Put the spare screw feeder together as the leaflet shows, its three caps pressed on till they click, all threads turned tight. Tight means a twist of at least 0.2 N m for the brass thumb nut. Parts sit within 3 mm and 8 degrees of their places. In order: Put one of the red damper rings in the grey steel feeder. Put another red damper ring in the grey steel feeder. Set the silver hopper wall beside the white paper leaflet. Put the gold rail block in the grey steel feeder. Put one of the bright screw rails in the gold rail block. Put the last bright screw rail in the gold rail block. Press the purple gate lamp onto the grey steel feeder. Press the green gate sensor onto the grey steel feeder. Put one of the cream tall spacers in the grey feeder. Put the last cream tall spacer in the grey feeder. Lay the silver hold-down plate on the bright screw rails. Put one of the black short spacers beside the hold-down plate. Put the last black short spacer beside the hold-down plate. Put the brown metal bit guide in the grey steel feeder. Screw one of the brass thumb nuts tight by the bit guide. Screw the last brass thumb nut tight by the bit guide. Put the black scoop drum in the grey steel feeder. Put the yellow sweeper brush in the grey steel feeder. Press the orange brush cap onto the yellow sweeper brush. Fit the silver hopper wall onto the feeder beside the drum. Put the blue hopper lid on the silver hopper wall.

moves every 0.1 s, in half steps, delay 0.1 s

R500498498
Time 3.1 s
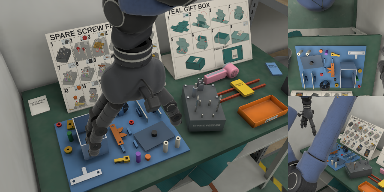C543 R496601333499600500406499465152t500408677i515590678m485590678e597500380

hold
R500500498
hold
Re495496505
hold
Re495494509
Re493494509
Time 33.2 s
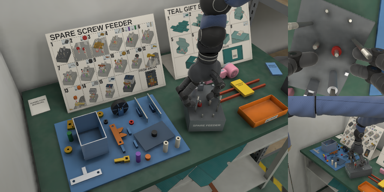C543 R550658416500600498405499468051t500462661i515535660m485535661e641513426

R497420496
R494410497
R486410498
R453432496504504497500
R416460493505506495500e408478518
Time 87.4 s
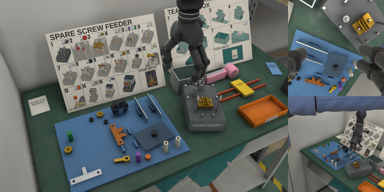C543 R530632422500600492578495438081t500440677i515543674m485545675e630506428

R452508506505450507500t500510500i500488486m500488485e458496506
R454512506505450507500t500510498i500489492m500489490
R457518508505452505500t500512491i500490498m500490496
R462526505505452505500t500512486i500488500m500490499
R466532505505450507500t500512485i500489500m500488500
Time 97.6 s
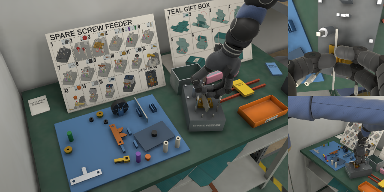C543 R554653417474596501596526503000t500489659i515508661m485508660e670514417

R500494498501500494500
R500496498501500492500
R500496498501502490500
R500494498503502490500
R499494496503500492500
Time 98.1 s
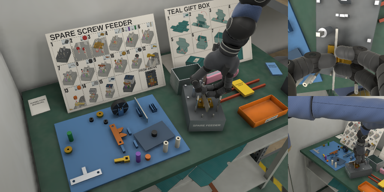C543 R554652417480598502598520503000t500489659i515508661m485508661e664513419

R499496496501500492500
R499496496501500490500
R499496496501500490500
R500496498501500492500
R500498498
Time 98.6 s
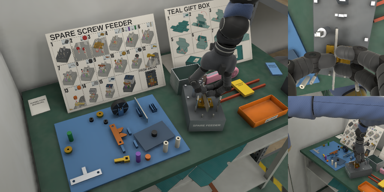C543 R555652417488599503599512503000t500489659i515508661m485508661e658512422

R499500496
R499502496500500498500
R500502498
R500500498
hold
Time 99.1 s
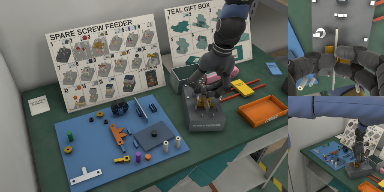C543 R555653417490599503599510503000t500489659i515508661m485508661e656512422

hold
hold
R500494498
R500492498
R499490496
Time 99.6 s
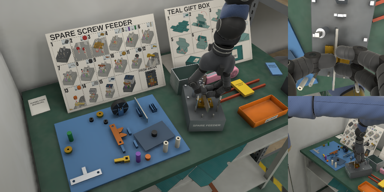C543 R555652417490599503599510503000t500489659i515508661m485508661e656512422

hold
hold
hold
R500496498502500498500
R498496498503500494500
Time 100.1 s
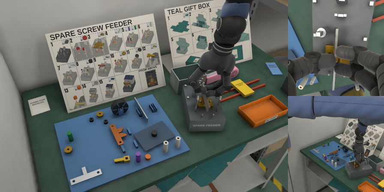C543 R555652417490599503599510503000t500489659i515508661m485508661e656512422

R496496499503502492500
R496496497501502492500
R497498496
R500500498
R501502496
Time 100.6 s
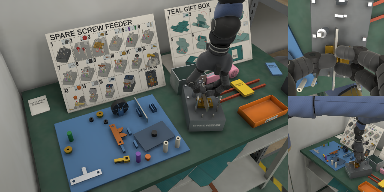C543 R554652417496600504600504502000t500489659i515508661m485508661e651512424

R501502496
hold
hold
R498496498
R498494498
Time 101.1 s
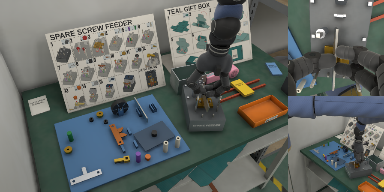C543 R554653417496600504600504502000t500489659i515508661m485508661e650512424

R499492496
R501490496
hold
R500494498
hold
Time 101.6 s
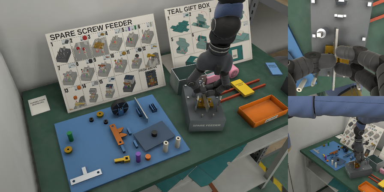C543 R554652417496600504600504502000t500489659i515508661m485508661e651512424

hold
R499498496502500500500
R502498498
R502498498
R500500498
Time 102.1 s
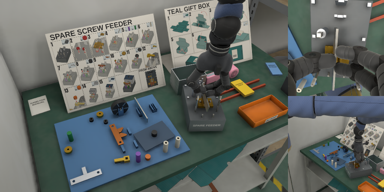C543 R554652417496600505600504502000t500489659i515508661m485508661e651512424

R500502498e496498501
R500502498
hold
hold
R499496496
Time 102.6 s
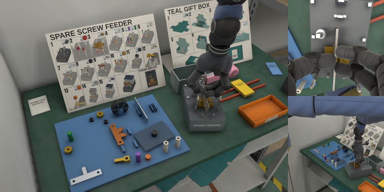C543 R554653417496600505600504502000t500489659i515508661m485508661e650511424

R499494496
R500490498
R500488498
Ri500493496
hold
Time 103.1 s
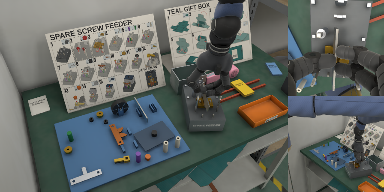C543 R554651417496600505600504502000t500489659i515508661m485508661e650511424

hold
R499498496502500500500
hold
R499498496502500500500
R499500496
R499502496
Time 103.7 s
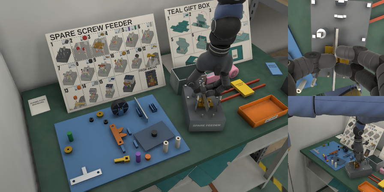C543 R554652417496600506600504502000t500489659i515508661m485508661e650511424

R500502498
R500500498
hold
hold
R501502496
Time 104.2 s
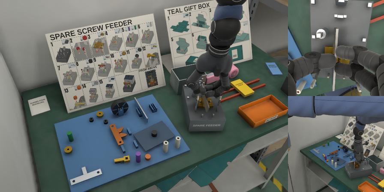C543 R554653417496600506600504502000t500489659i515508661m485508661e650511424

R501506496
R499508496
R499510496
hold
hold
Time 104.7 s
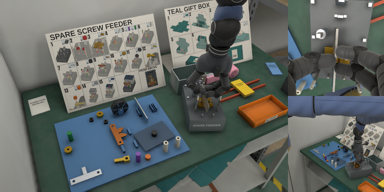C543 R554653417496600506600504502000t500489658i515508661m485508660e650512424

hold
hold
hold
hold
hold
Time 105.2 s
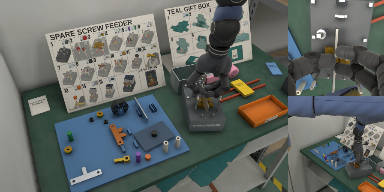C543 R554653417496600506600504502000t500489658i515508661m485508660e649512424

hold
hold
hold
hold
hold
hold
hold
Rt500508496i500493496m500495499
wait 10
Ri500492495
hold
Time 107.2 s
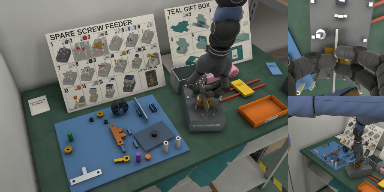C543 R554654417496600506600504502000t500490658i515507660m485508660e649512424

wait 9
R501502496
R501498496
R501496496
R499494496
R499492496
